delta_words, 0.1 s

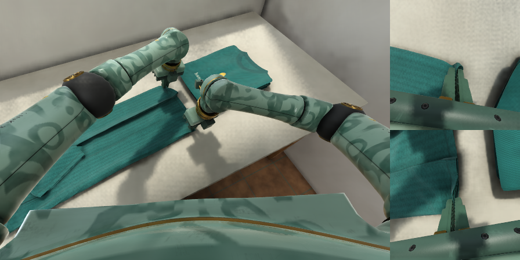R -6 490 277, -31 95 11, 83 21 52, 3. L -127 491 477, -31 94 12, 83 20 52, 3. Base. Camera 1310, 0 89 47, 100 0 0

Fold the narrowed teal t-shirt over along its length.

R left 1 up 1 tipaway 0 close 3 L up 1 tipaway 0 close 3 B500500500
